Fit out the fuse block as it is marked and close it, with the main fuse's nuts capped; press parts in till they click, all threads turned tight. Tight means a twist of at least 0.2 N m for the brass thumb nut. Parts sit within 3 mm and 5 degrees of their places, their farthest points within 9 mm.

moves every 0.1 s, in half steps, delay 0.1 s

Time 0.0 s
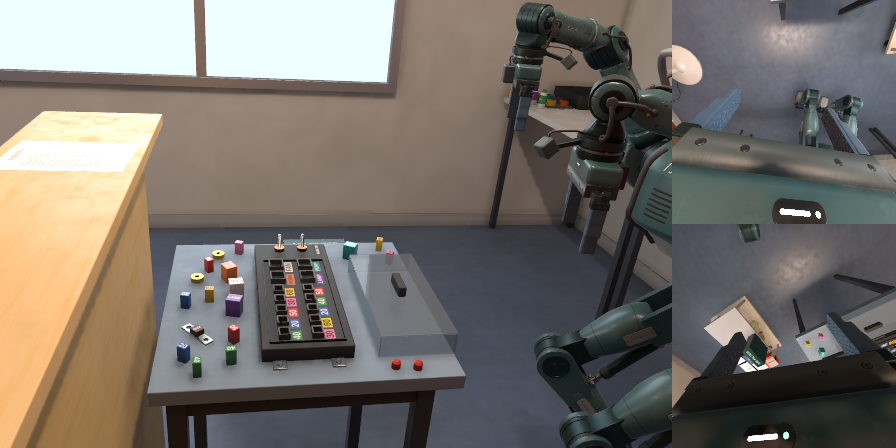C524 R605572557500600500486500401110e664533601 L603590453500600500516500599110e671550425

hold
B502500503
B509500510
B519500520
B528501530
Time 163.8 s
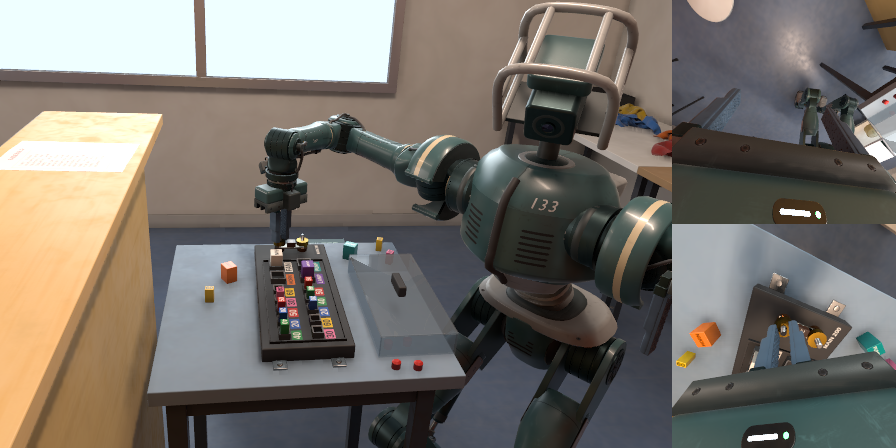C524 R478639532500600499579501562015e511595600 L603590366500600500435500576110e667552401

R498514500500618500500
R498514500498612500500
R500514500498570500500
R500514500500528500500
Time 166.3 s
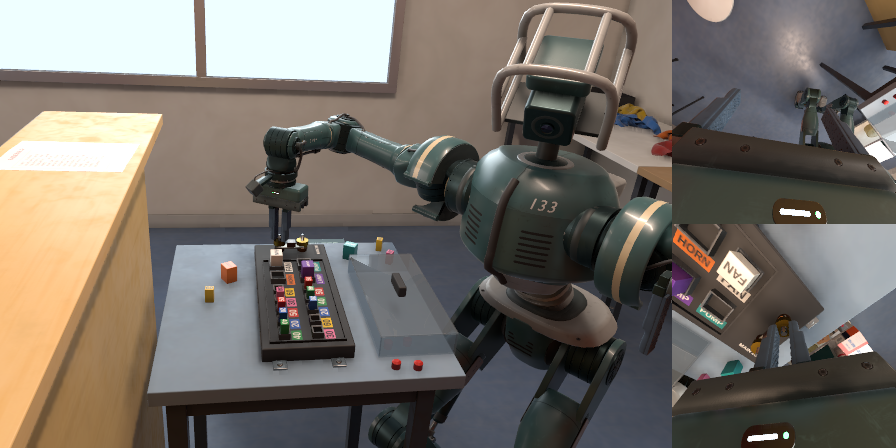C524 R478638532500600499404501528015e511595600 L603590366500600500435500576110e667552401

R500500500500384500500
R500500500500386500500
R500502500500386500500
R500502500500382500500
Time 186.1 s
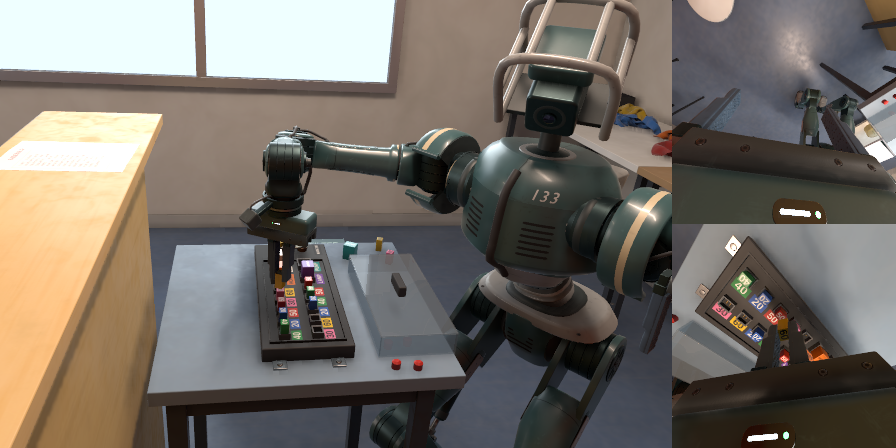C524 R486628469500600499405500532012e484591544 L603590366500600500435500576110e668550400

R555506474500460498500e501500468
R553510476500460500500
R551518477500462500500
R537530483500464500500
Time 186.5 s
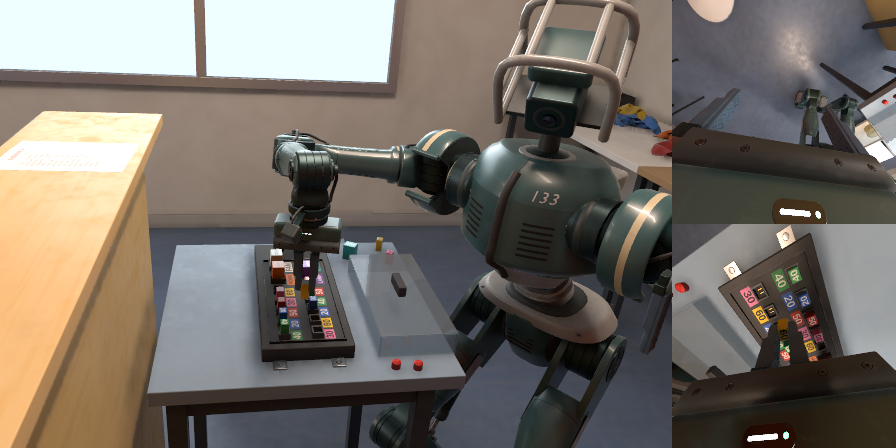C524 R497629464500600499400500502012e484591538 L603590366500600500435500576110e668550400

R518532491500470500500
R506526496498482500500
R500518498
hold
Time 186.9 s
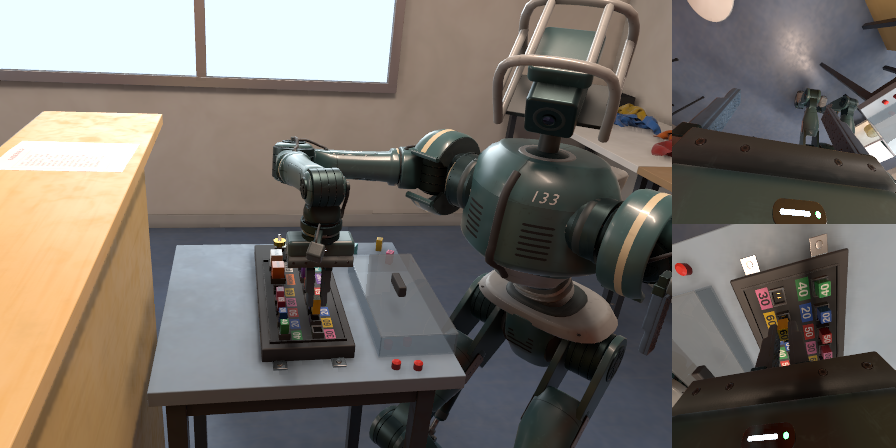C524 R501635462500600499401500485012e484594535 L603590366500600500435500576110e668550400

hold
hold
R500506502502500500500
R502512502
R502520500
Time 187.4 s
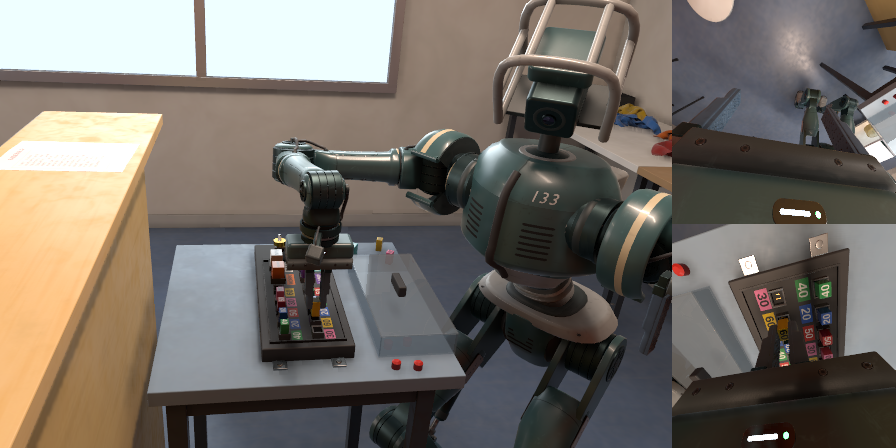C524 R501636462500600499401500485012e484595536 L603590366500600500435500576110e668550400

R500524500
R500528500
R500532500
R500532500
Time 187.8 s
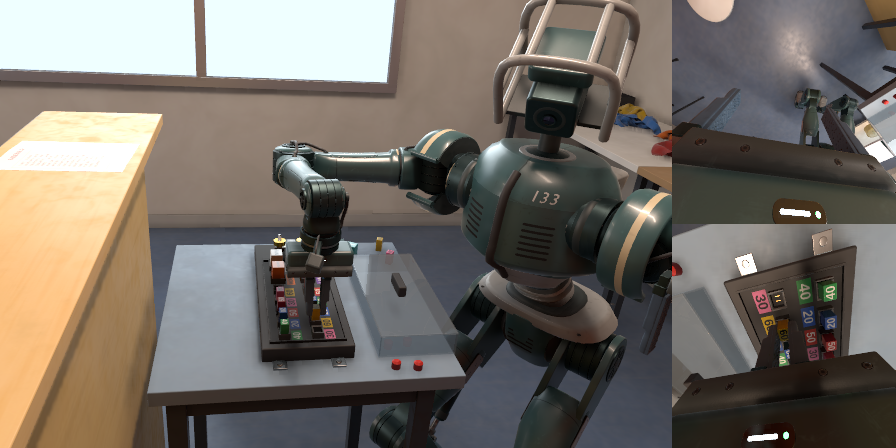C524 R501640462500600499401500485012e484597536 L603590366500600500435500576110e668550400

R500532500
R500530500
hold
hold
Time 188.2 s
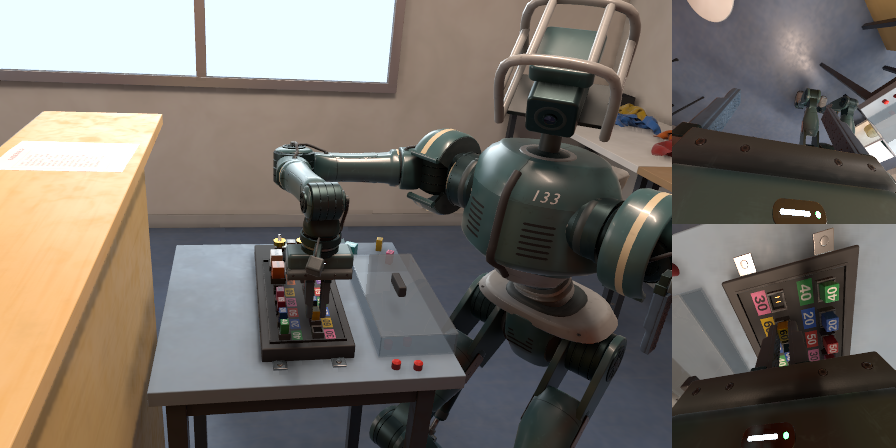C524 R501641462500600499401500485012e484597536 L603590366500600500435500576110e668550400

R500516500
R500502500502500498510
R500500500500500498509
hold
R500498500
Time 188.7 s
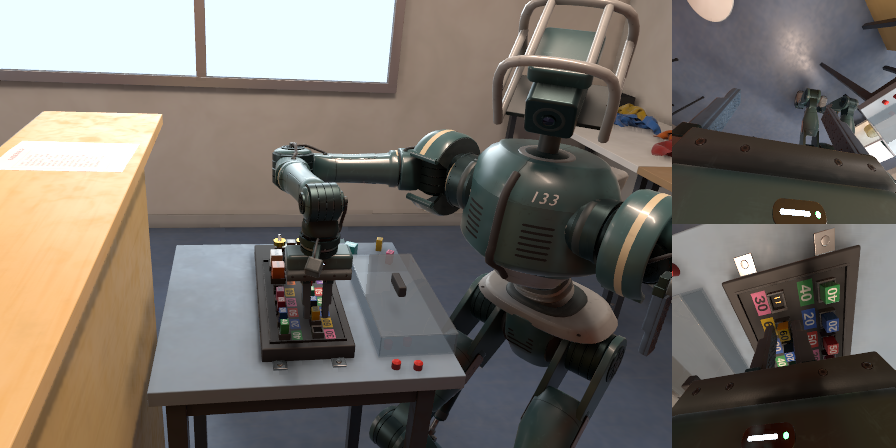C524 R501641462501600499401501485021e484597536 L603590366500600500435500576110e668551400

R500494500
R502478498
R508462496
R532460485
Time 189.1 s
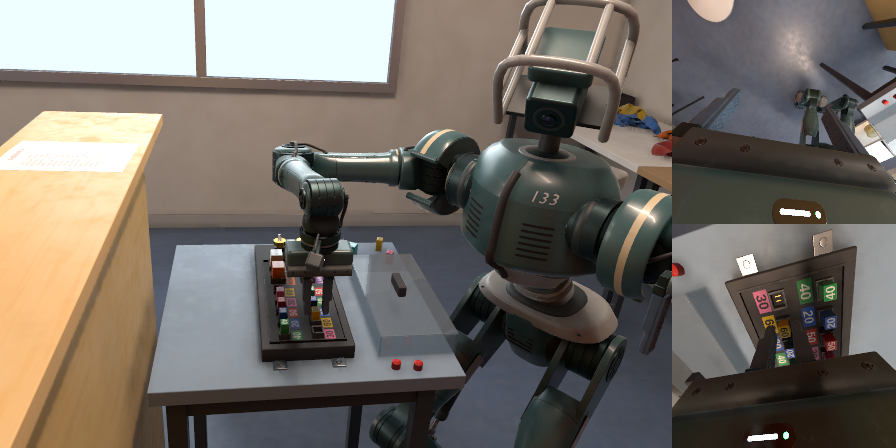C524 R501638462501600499401501485021e484597536 L603590366500600500435500576110e668550400

R561468474
R585480465
R595490459
R599498457
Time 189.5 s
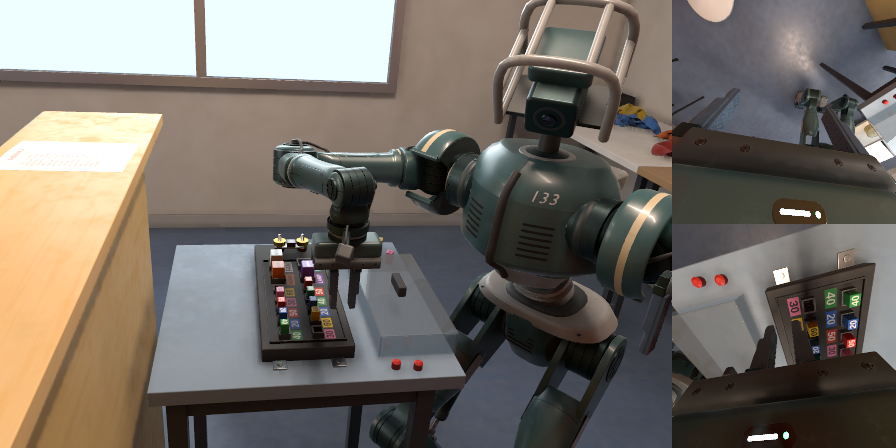C524 R512632458501600499401501485021e485593527 L603590366500600500435500576110e668550400

R599502457
R599510459
R595518459
R577530466
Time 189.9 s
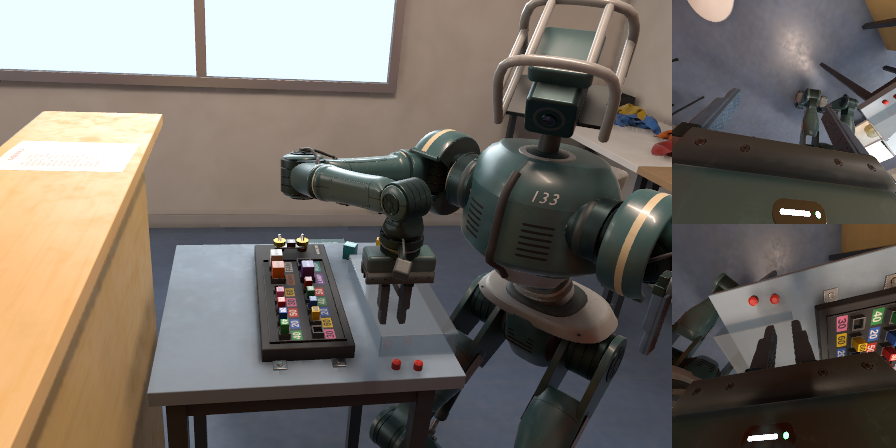C524 R536633448501600500401501485021e491592510 L603590366500600500435500576110e668550400

R557536476
R530534489
R510526496
R502516500
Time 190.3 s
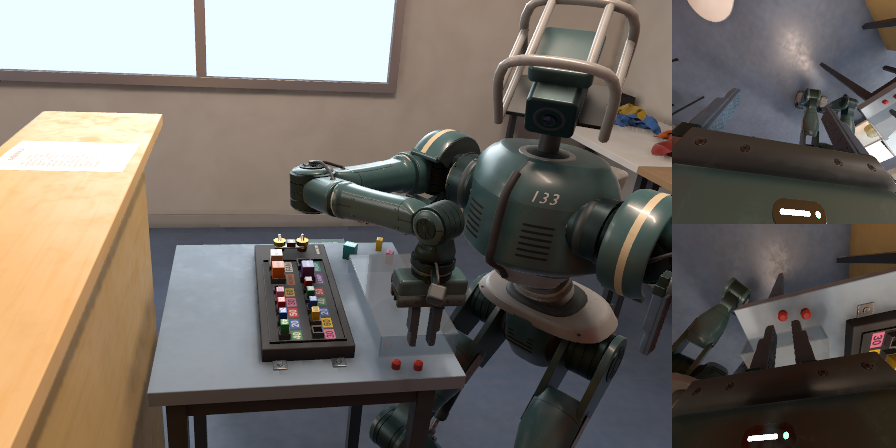C524 R546640443501600500401501485021e496595500 L603590366500600500435500576110e668550400

hold
hold
hold
R500514498
R500528498
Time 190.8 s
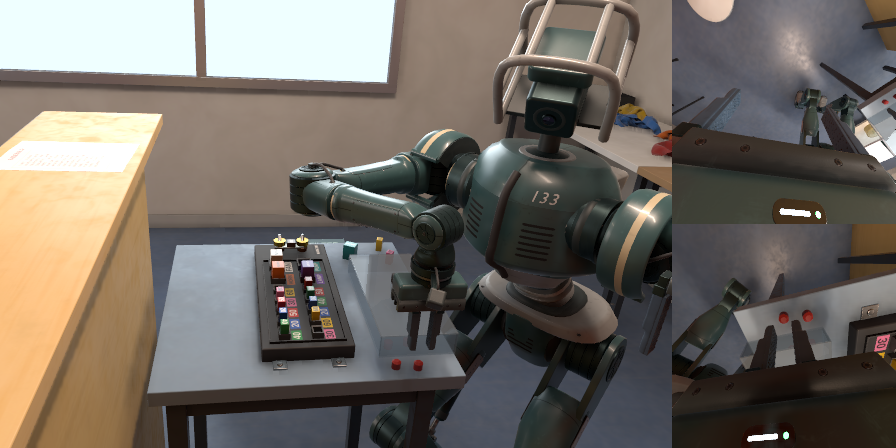C524 R546641443501600499401501485021e496596500 L603590366500600500435500576110e668550400

R500536498
R500534500
R500528500
R502520500
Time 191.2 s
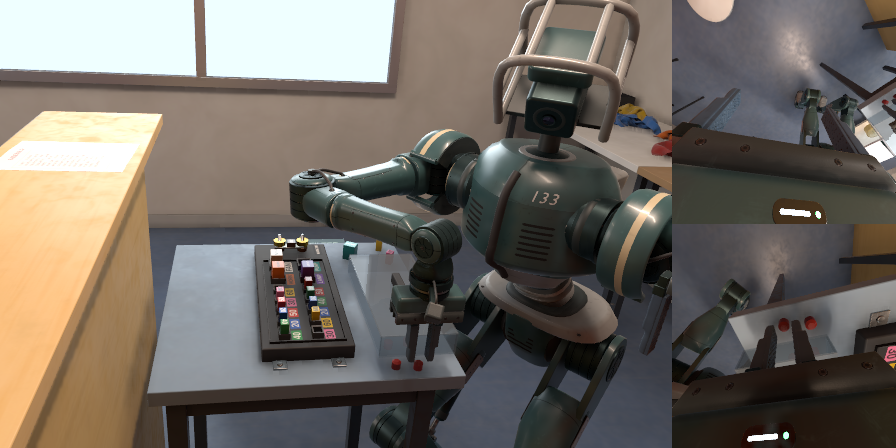C524 R546648443501600499401501485021e496599500 L603590366500600500435500576110e668550400

R500512500
hold
hold
R500500500500500500478
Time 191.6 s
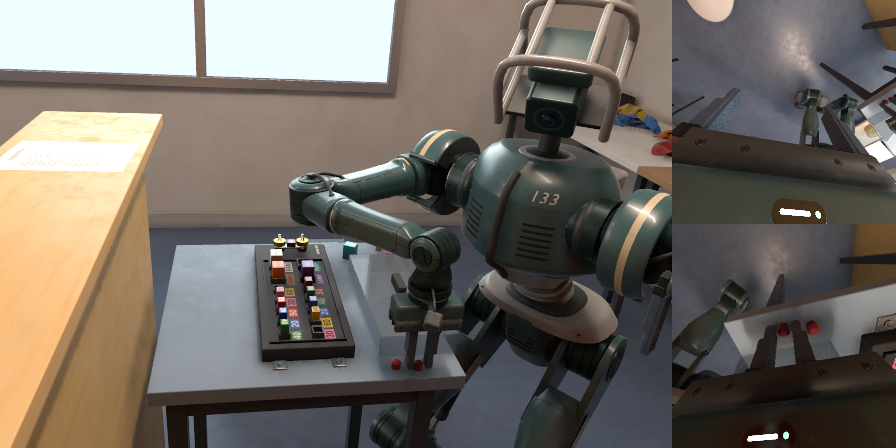C524 R546651443501600499401501485021e496601500 L603590366500600500435500576110e668550400

hold
hold
hold
hold
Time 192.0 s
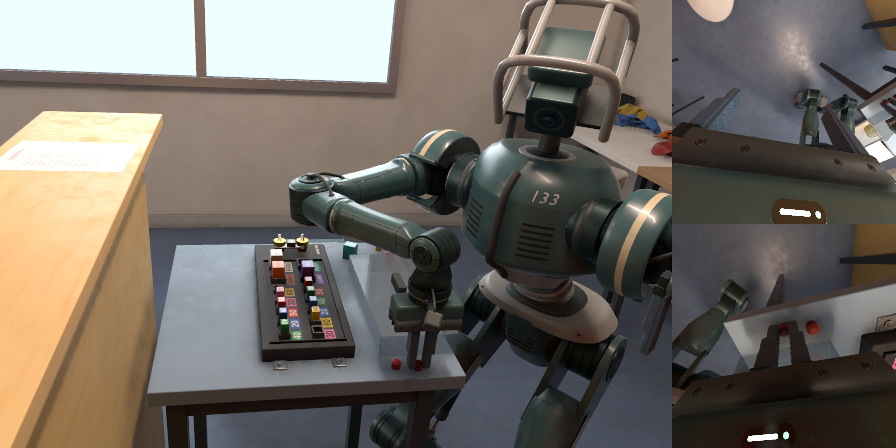C524 R546651443501600499401501485015e496601500 L603590366500600500435500576110e668550400

hold
R500480500
R498458504
R492438514
R481428529e485456526
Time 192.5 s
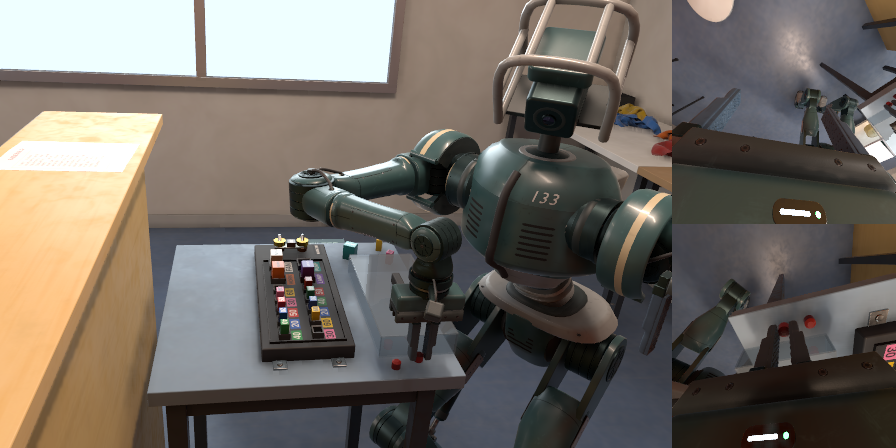C524 R546646443501600499401501485015e496599500 L603590366500600500435500576110e668550400

R469428549
R460436567
R454452579e467456585
R449462585e471458595
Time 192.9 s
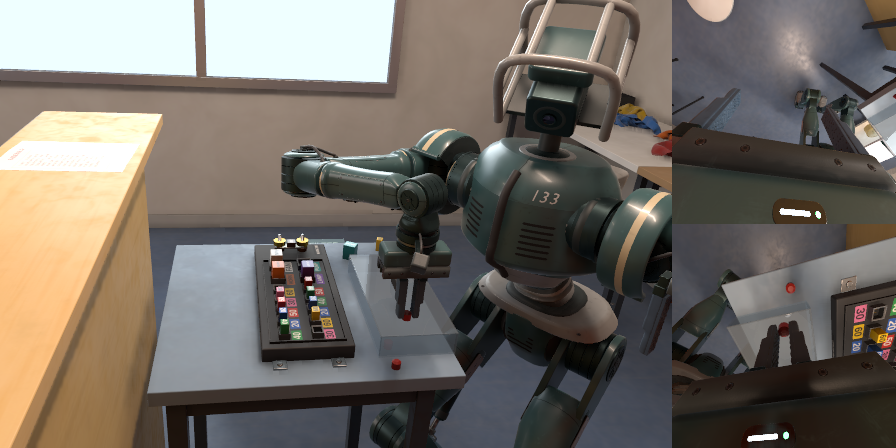C524 R539631455501600499401501485015e491591510 L603590366500600500435500576110e668550400

R447472586
R445480590
R445486590
R447490588
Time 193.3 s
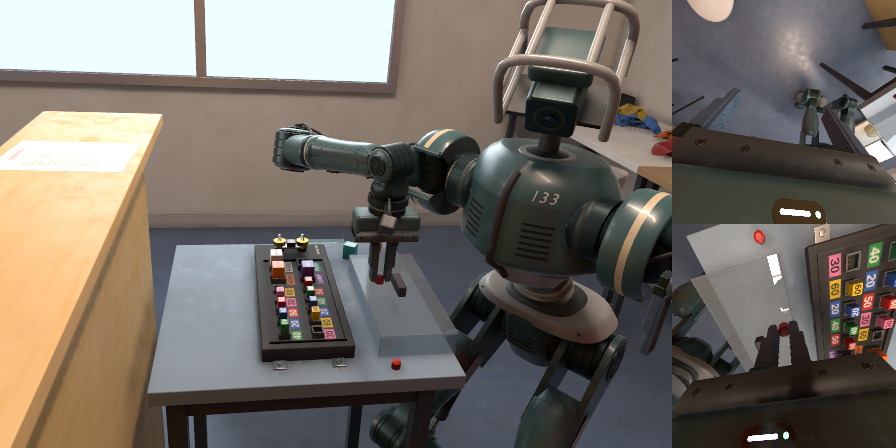C524 R528625473501600499401501485015e485586532 L603590366500600500435500576110e668550400

R445494588
R445496592
R445498592
R445500590
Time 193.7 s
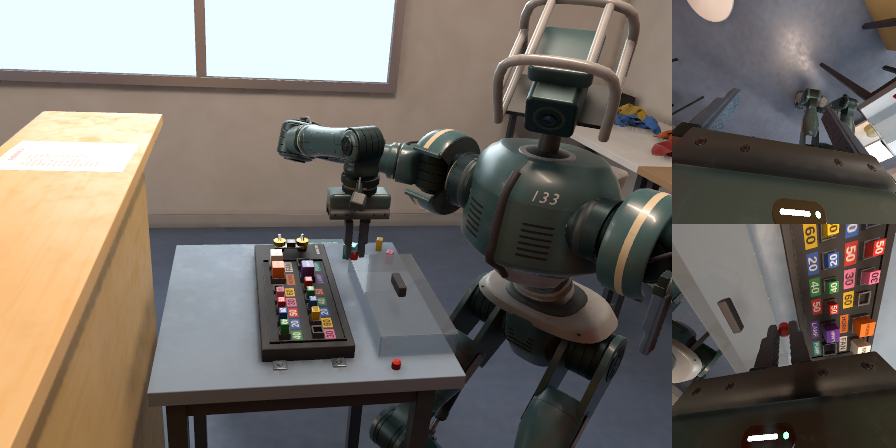C524 R516624492501600499401501485015e486589556 L603590366500600500435500576110e668550400

R445500590
R445500588
R445500590
R445502592502500500500
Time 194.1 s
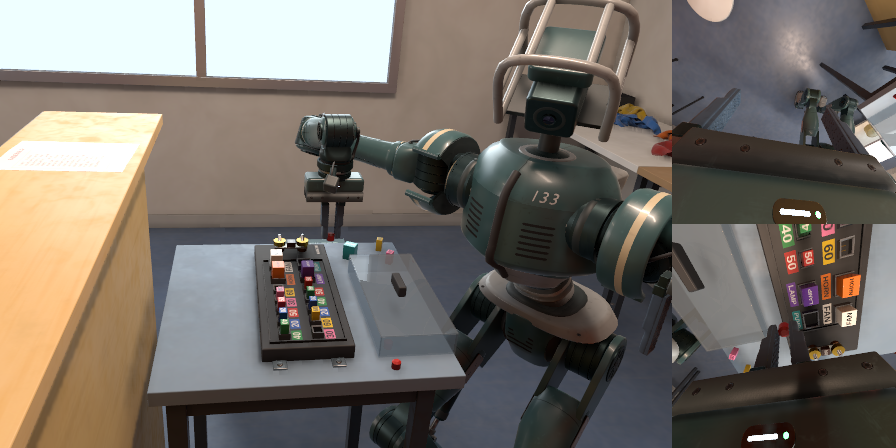C524 R505624511501600499401501485015e495592580 L603590366500600500435500576110e668550400

R447508588
R447514584
R458526569
R471534547
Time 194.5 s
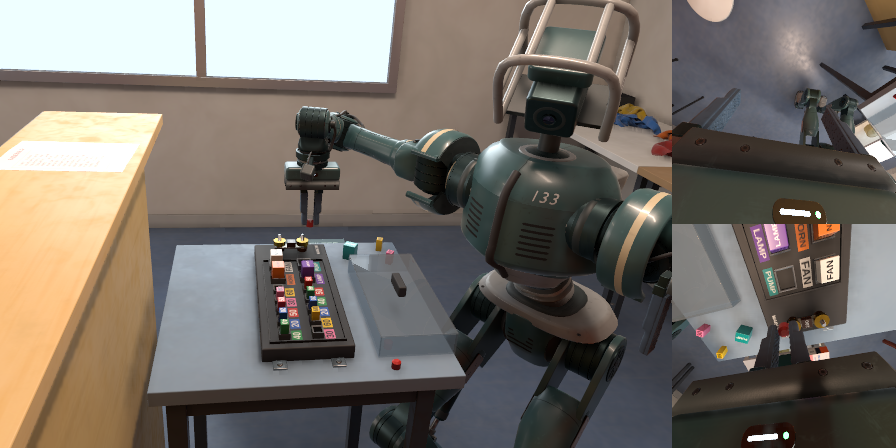C524 R493626529501600499401501485015e509594598 L603590366500600500435500576110e668550400

R487534524
R496526508
R500514500
hold
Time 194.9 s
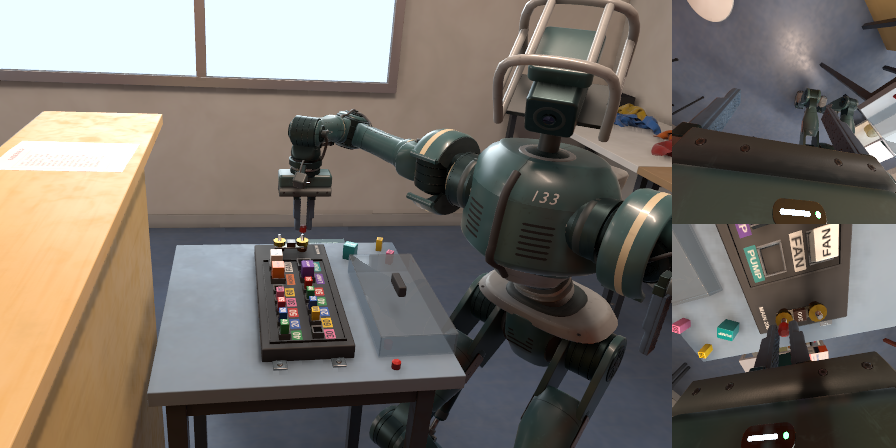C524 R491632534501600499401501485015e516593604 L603590366500600500435500576110e668550400

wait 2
R500502500
R500506500
R500508500
R500510500
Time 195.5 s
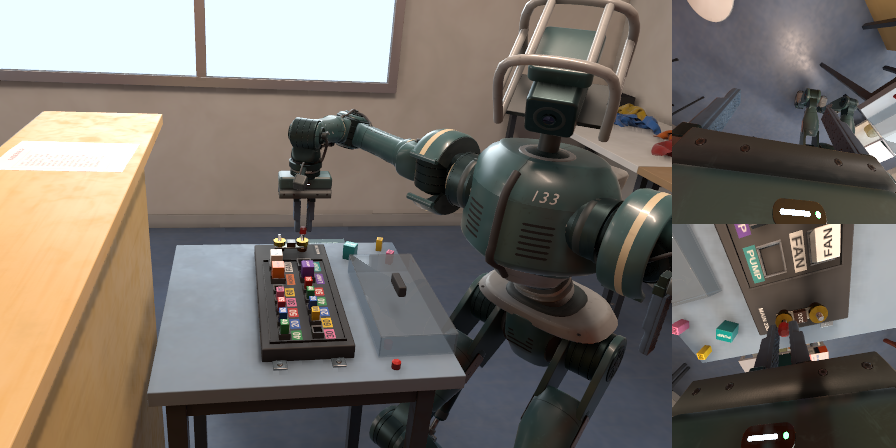C524 R491633534501600499401501485015e516593604 L603590366500600500435500576110e668550400

R500512500500500502500
R500512500
R500508500
R500504500
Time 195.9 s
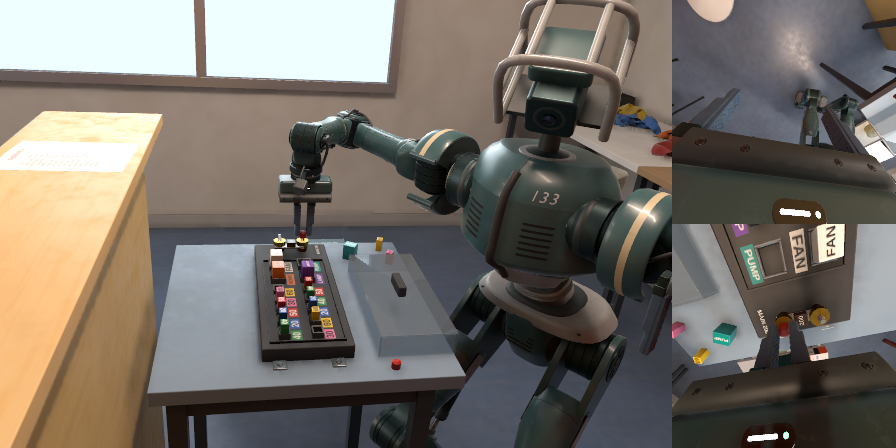C524 R491635534500600499401500485015e516593604 L603590366500600500435500576110e668550400

hold
hold
R500512500
R500522500
R500528500
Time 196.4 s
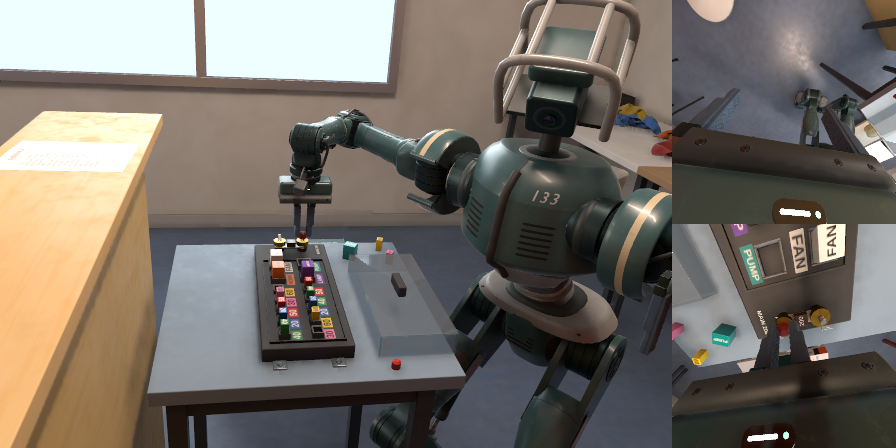C524 R491636534499600499401499485015e517593605 L603590366500600500435500576110e668550400

R500532500
hold
hold
R500530500500498496500
